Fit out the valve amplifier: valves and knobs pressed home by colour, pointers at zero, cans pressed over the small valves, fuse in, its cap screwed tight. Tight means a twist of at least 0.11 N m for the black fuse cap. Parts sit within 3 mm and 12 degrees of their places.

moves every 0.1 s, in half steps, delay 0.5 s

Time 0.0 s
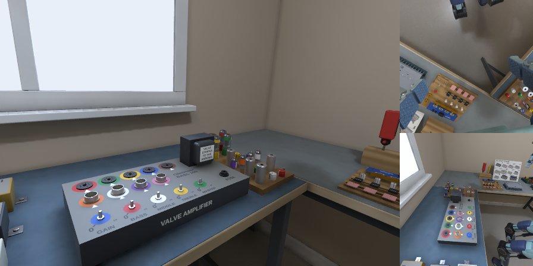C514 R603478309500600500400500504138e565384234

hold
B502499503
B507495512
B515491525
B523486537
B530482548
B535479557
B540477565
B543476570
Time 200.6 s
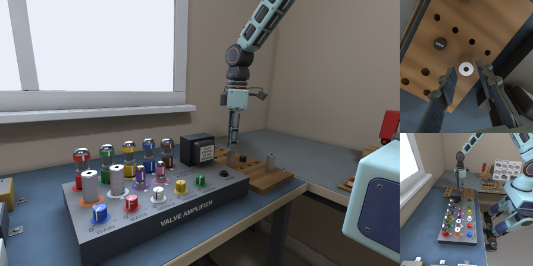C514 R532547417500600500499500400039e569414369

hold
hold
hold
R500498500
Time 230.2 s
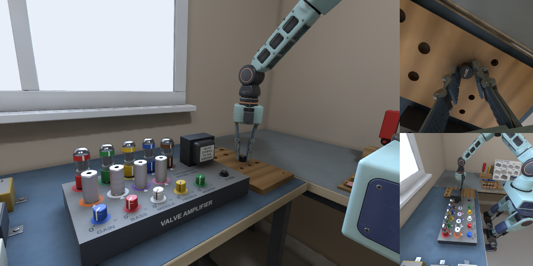C514 R545559427500600500599500488025e585428379

R483404459500472500500
R470406434500452500500
R459418413497432499500
R451436399497424499500
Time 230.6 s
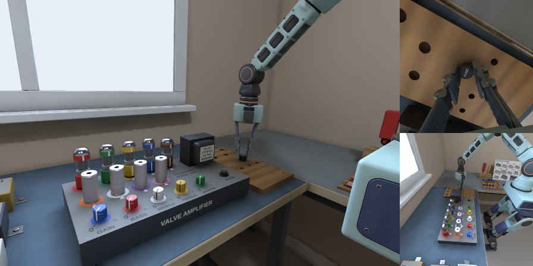C514 R545558427500600500599500488025e585427379

R449448389497422499500
R446462384498422501500
R446478388498426501500
R450508397498436501500
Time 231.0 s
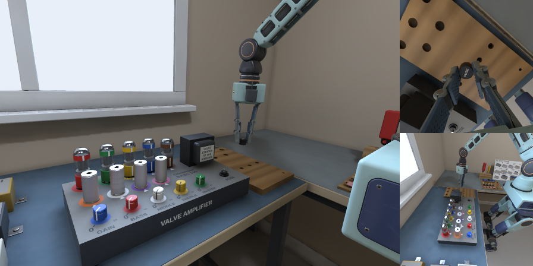C514 R540539418500600501600500509025e588413368

R459540413498452501500
R474566448498474501500
R489572479
R496554495498498501500
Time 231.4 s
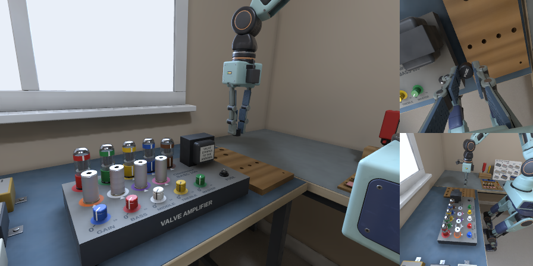C514 R528526392500600501574499567025e587402355

R499530498
hold
R500502500
hold
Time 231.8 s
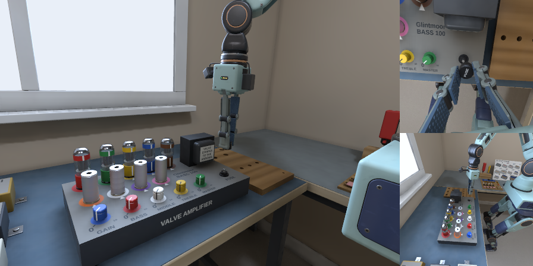C514 R521536377500600500551500586025e580405361

hold
R502512499
R501522497499500498500
R499524498498500494500
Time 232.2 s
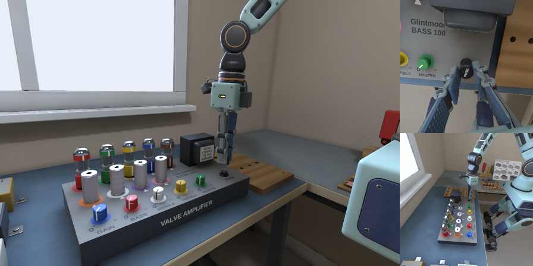C514 R520542377500600500550500587025e578407363

R498518501497500493500
R499514503
R498508501499502498500
R502504499499504498500
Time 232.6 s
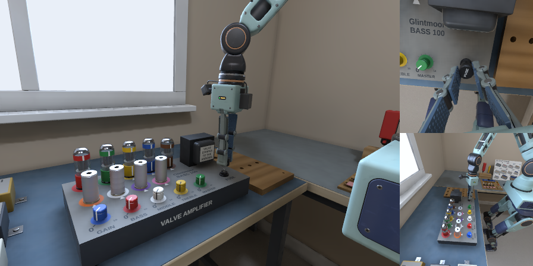C514 R521544376501600499550500586025e577409364

R504502498500508500500
R504500498500510500500
R504500498501510502500
R502502499504508505500
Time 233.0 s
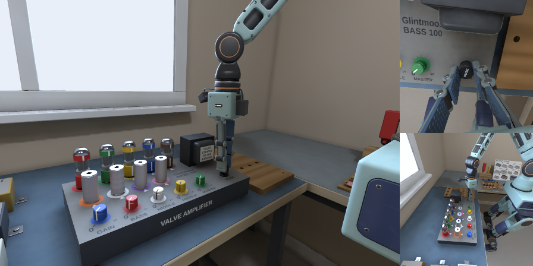C514 R520547377504600498551500586025e574412367

R502502499505508507500
hold
hold
R501502502500526500500
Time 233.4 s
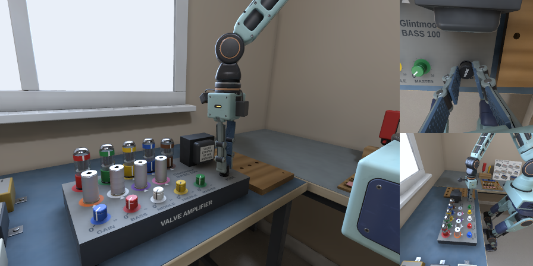C514 R520548376503600498556500583024e574411366

R501502502500554500500
R501504502500580500500
R500504500500598500500
R500504500500608500500
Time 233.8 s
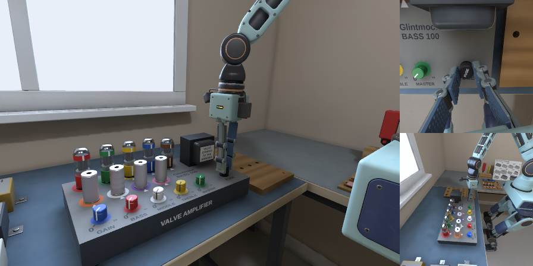C514 R521548376500600500559500581024e574410365

R500504500500608500500
R500504500499608498500
R500504500499608498500
R500504500500608500500
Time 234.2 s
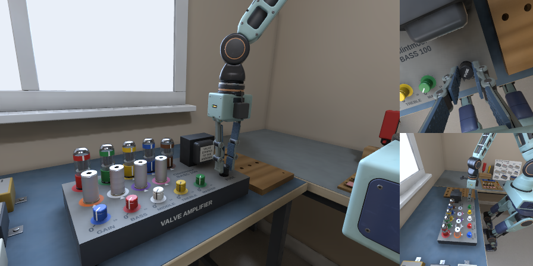C514 R521548376500600500589500546024e571408363

R500504500500608500500
R500504500499610498500
R499504498499610498500
R499504498500608500500
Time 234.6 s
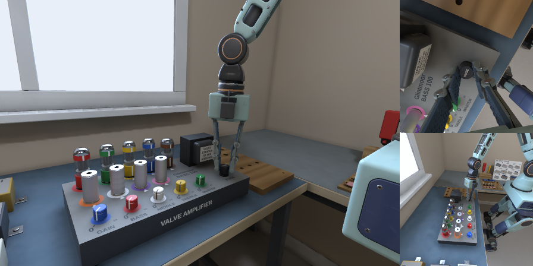C514 R521548376500600500594500466024e564404357

R499504498498608501500
R499504498497610499500
R499504498499610498500
R499504498500608500500
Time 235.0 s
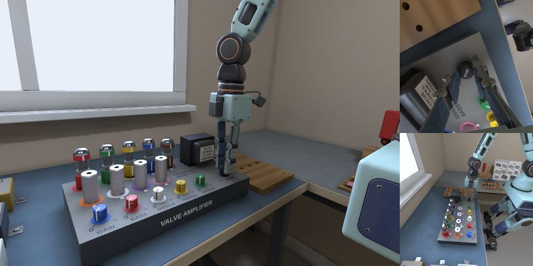C514 R521548377500600500540500408024e557402352

R499504498498610501500
R499504498497608499500
R498504496498608501500
R498504496500608500500
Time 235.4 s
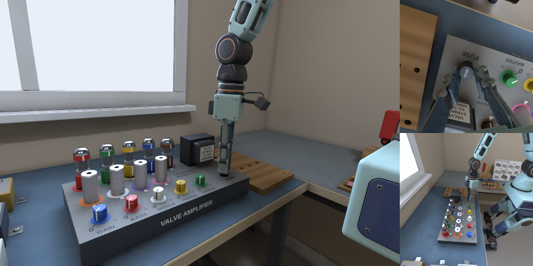C514 R521548377500600500460500408024e551401347

R498504496499610498500
R498504496498610501500
R498504496498610501500
R498504496499610498500
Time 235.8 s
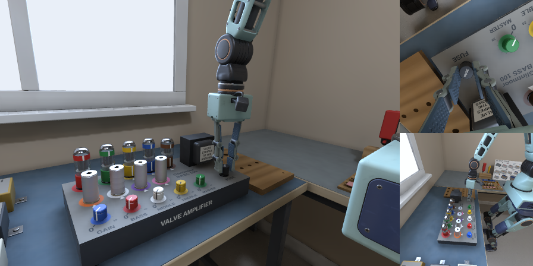C514 R521548377500600500403500476024e544401341

R498504496499608498500
R498504496498608501500
R497504497498608501500
R497506497497608499500
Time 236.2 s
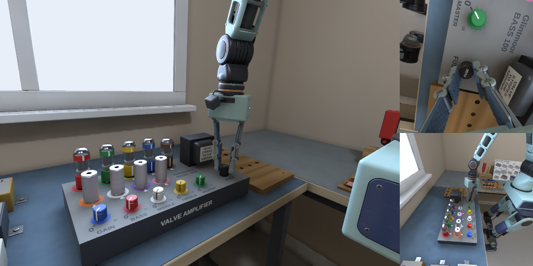C514 R521548377500600500411500547024e539401338

R497506497497606499500
R497506497497588499500
R497504497497564499500
R497504497498538501500
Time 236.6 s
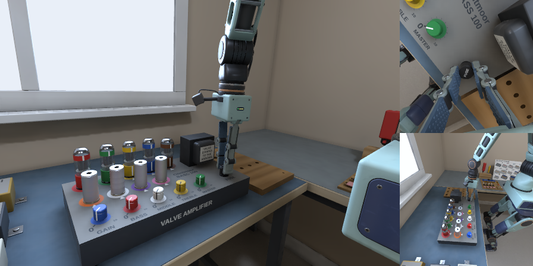C514 R521548377500600500474499597024e533403333

hold
hold
R497504497498498501514
hold
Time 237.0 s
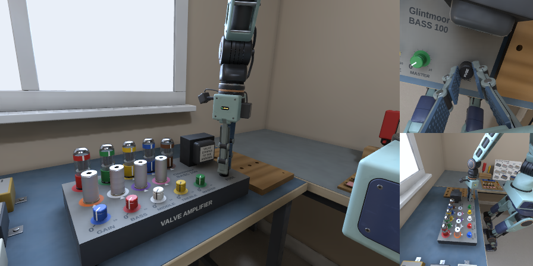C514 R521548377500600501543499590024e527405328

R497504497
R500500500500500500500
R500500500500496500500
R500498500500476500500
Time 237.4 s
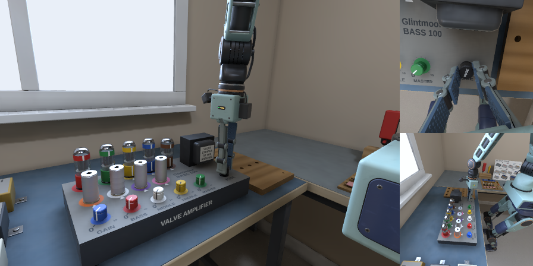C514 R521548377500600501553499585025e525406326

R501498502500450500500
R503498503500420500500
R502498499501400502500
R500498500501392502500
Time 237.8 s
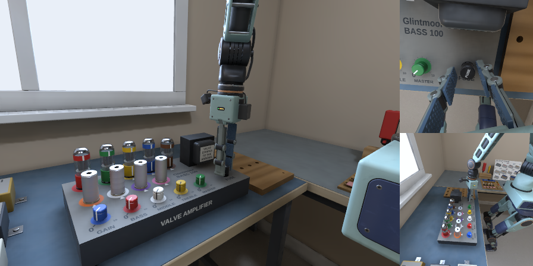C514 R521548376500600500551500586039e525406327

R500500500500390500500
R501500502500390500500
R500500500501392502500
R500500500501392502500
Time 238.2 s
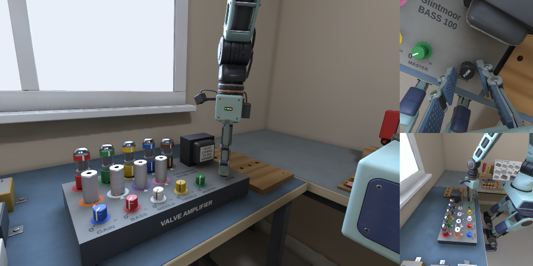C514 R521548377500600500509500600039e528405329

R502500499500392500500
R500500500500390500500
R500500500500392500500
R501498502500392500500
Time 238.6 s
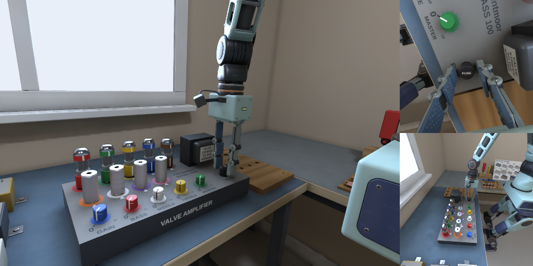C514 R521548377500600500432500573039e535402334

R501498502501392502500
R500500500501392502500
R502502499500392500500
R500500500500392500500
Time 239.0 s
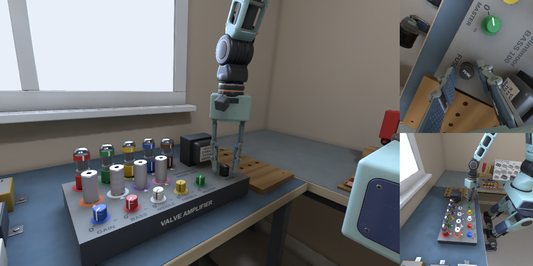C514 R521548377500600500401500489039e542401340

R500500500500392500500
R500500500500390500500
R500500500500390500500
R501500502500392500500
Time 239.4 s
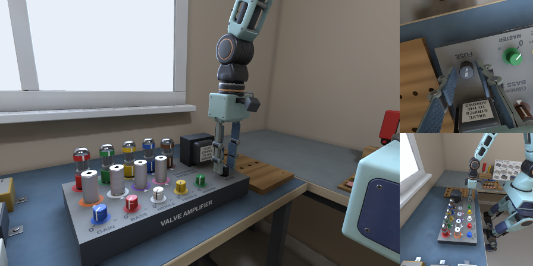C514 R521548377500600500433500426039e547401344

R500500500500394500500
R500500500500392500500
R500500500501392502500
R503500501501392502500
